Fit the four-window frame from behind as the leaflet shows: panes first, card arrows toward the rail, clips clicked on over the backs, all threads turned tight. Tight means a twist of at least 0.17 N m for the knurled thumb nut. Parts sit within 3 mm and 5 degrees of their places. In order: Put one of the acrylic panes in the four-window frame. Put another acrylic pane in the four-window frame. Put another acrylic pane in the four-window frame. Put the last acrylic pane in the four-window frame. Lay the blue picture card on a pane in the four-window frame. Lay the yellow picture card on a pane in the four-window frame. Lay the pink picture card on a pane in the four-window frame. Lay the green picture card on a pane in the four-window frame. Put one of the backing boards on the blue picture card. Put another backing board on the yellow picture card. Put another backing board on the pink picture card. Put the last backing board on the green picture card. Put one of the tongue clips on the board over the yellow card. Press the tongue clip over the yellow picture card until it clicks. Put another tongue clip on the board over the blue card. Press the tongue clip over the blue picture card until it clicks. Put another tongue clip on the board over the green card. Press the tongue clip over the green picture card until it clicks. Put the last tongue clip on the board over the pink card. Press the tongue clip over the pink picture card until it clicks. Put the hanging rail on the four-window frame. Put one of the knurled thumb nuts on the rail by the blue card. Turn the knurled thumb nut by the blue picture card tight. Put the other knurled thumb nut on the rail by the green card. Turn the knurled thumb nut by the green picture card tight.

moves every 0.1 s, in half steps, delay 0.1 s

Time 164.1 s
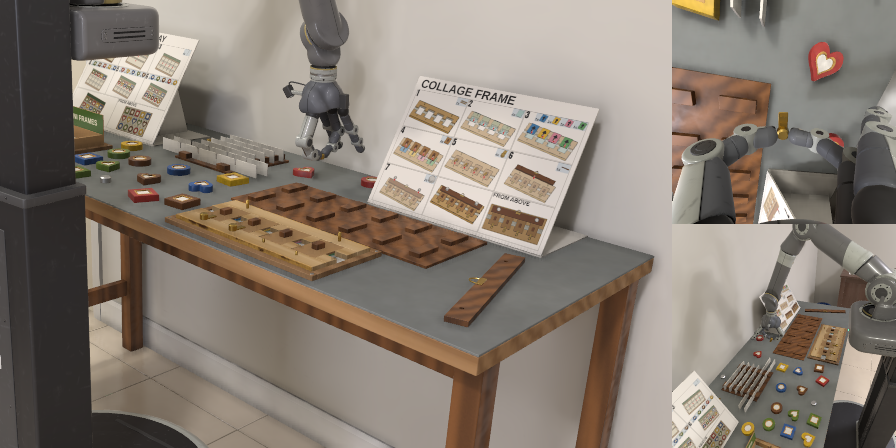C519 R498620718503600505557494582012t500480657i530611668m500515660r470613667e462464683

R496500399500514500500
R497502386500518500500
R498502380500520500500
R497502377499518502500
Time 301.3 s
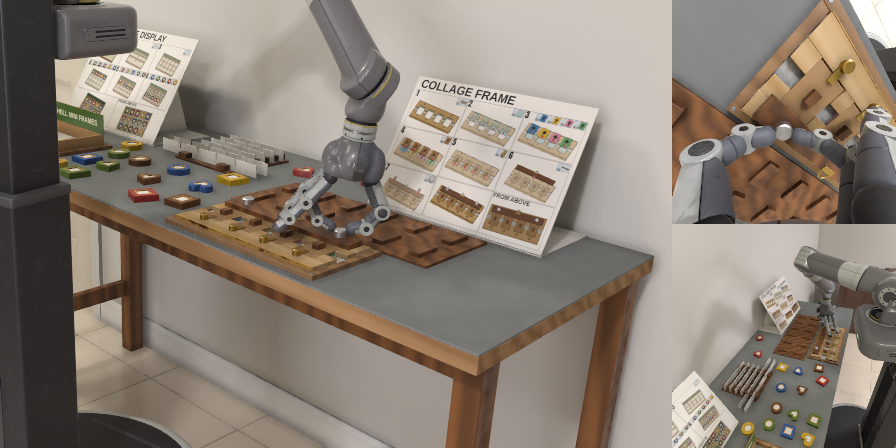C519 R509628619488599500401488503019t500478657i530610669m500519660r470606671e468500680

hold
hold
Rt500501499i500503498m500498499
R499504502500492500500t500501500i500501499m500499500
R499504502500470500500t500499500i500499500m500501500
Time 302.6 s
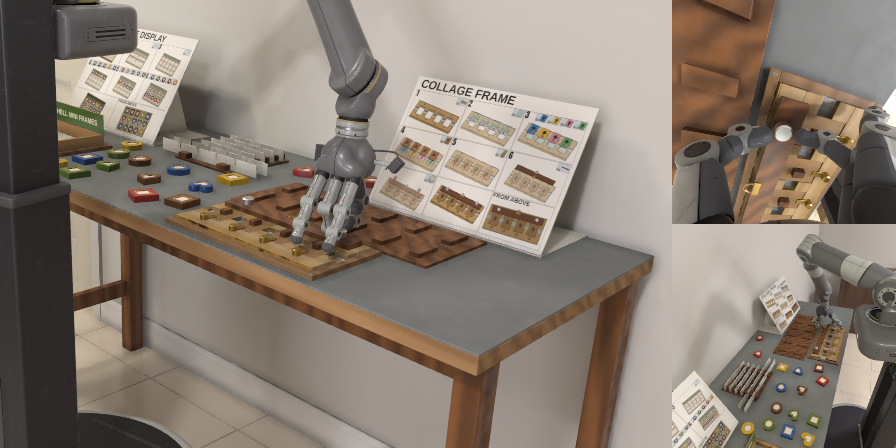C519 R509629619496599488465488407027t500474657i530611669m500524660r470614665e467487676

R500498500500396500500r500506495
R500500500502396501500
R500500500502396501500r500502498
R500500500500394500500i500507494
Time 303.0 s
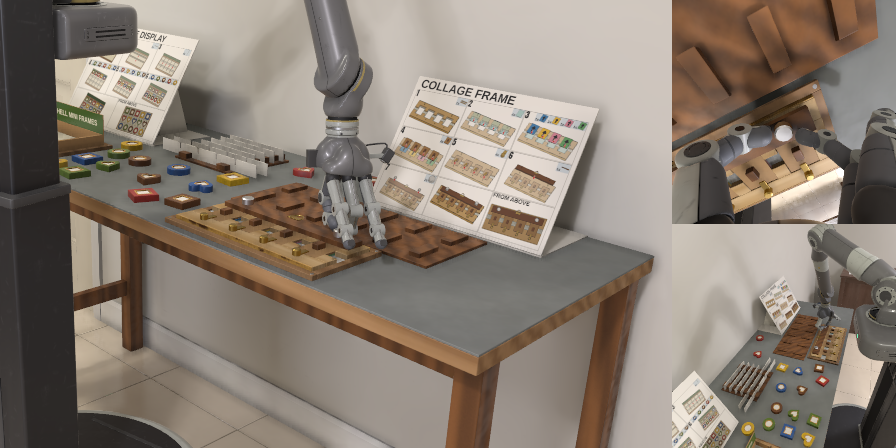C519 R509629619506599490552488416028t500473657i530618663m500524660r470622660e470472654

R500498500500392500500i500507494
R500498500502390501500
R500500500502390501500i500504496
R500500500502392501500r500503497
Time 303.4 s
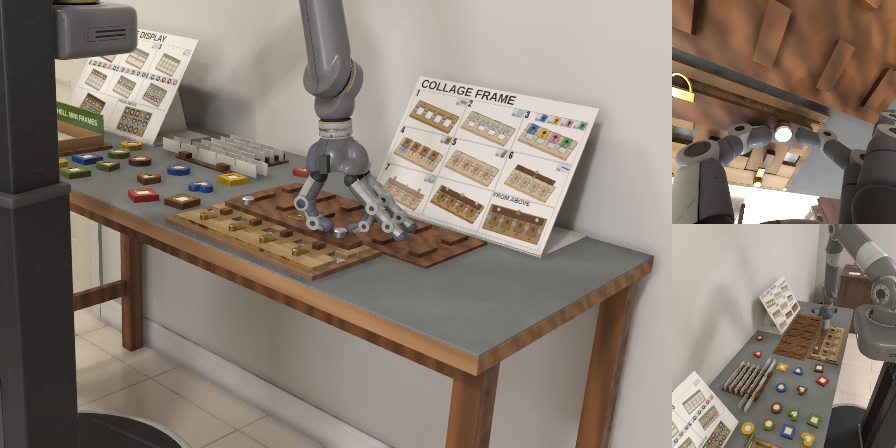C519 R510628619512599498598488484028t500473657i530623659m500524660r470622659e470467630

R499500502502392501500i500503497
R500500500500404500500i500503497
R499500497500424500500
R498500499502452501500
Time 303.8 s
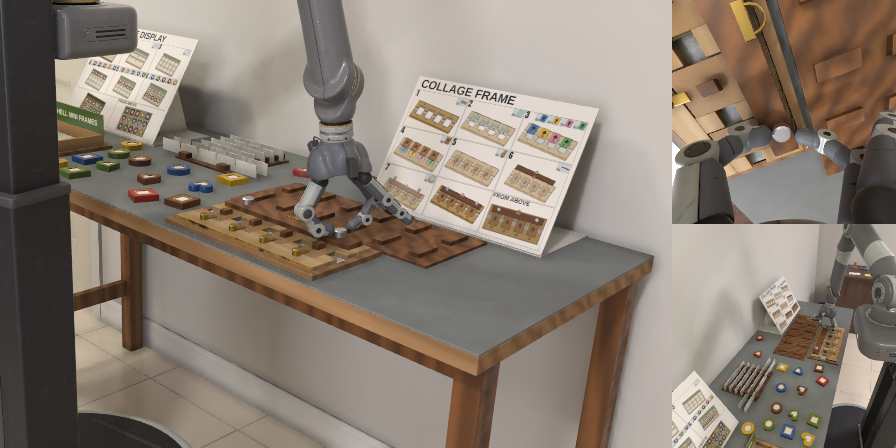C519 R510628620511599505585488551028t500473657i530622660m500524660r470622659e469467619

Rr500504496
Ri500503497
hold
Rt500502501i500504496m500498500r500503498
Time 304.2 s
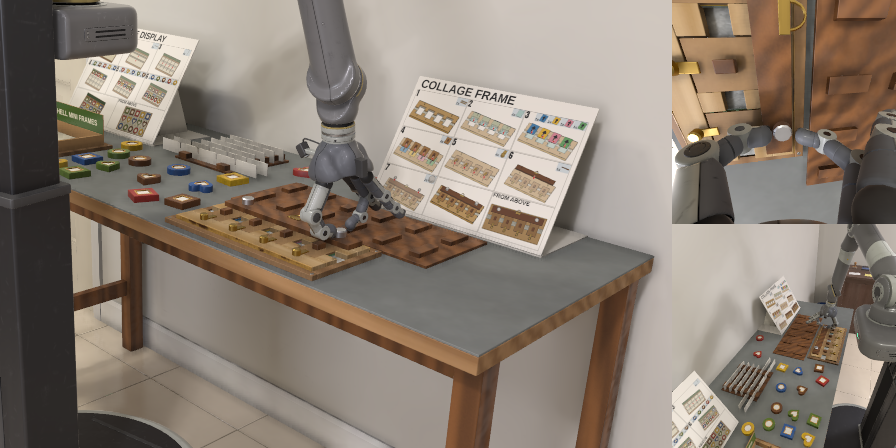C519 R510628619509599508573488568028t500473657i530620661m500524660r470622659e468468615

R500500500500500500500t500505501m500495500
Rt500505500m500495500
Rt500499500m500495500
Rm500498500
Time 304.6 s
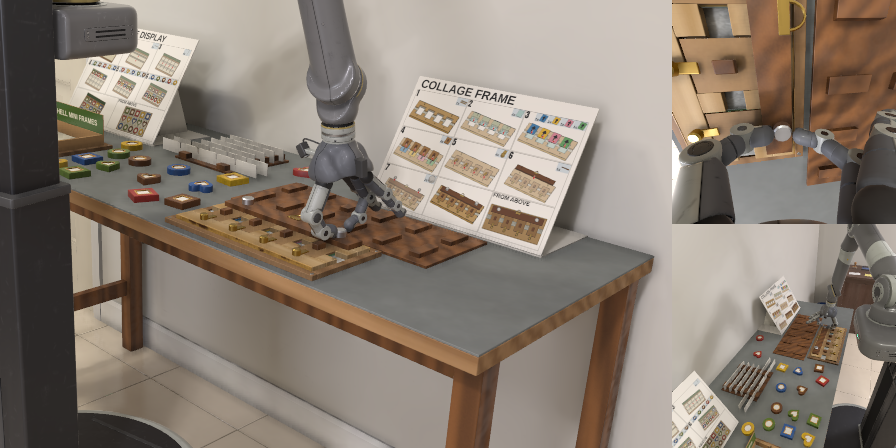C519 R509628619509599508573488568021t500476658i530620661m500520660r470624657e468468615

Rt500506496i500503497m500489494r500498502
Rt500517491i500500499m500476485r500493506
Rt500525485i500497503m500466475r500493506
Ri500495504m500466475r500492506
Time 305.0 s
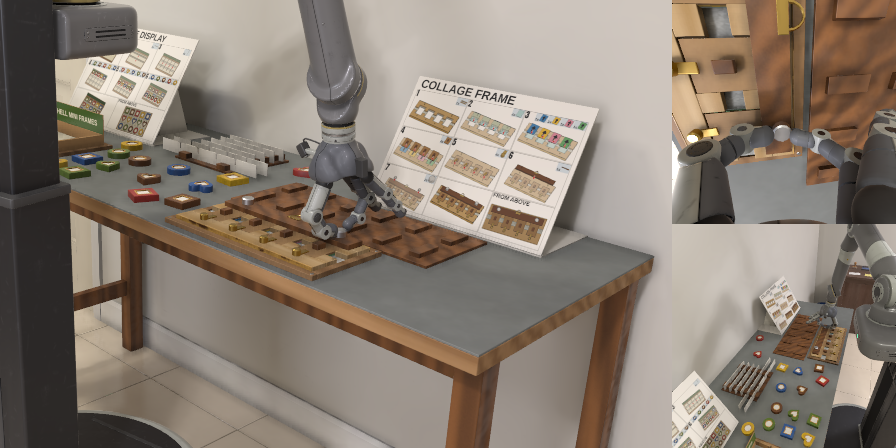C519 R510628620509599508573488568018t500476657i530618663m500517659r470622659e468468615

R500502500t500526484i500495504m500464474r500492506
R500506500499502502500i500494504r500492506
Rr500492505
R500508500499502502500i500497502m500463473r500492505
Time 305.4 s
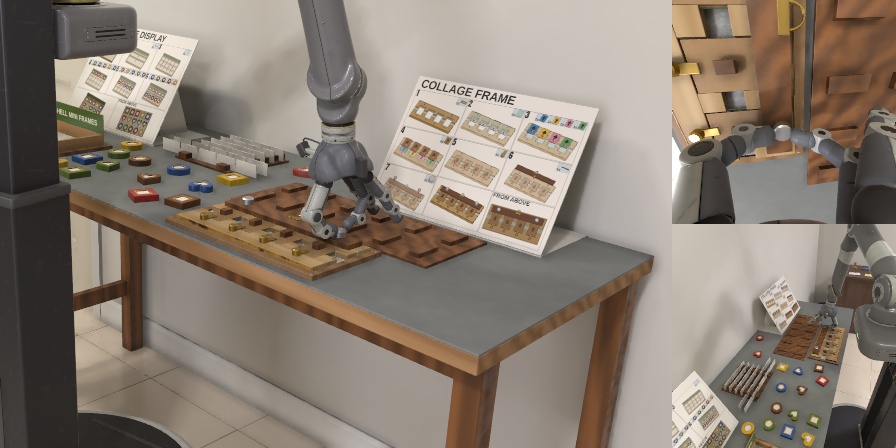C519 R510628619508599508573489567018t500477658i530609669m500518659r470611668e469468616

R500508500499514502500r500492505
R498508499500528500500r500492505
R498508499500544500500r500493504
R498508499500560500500
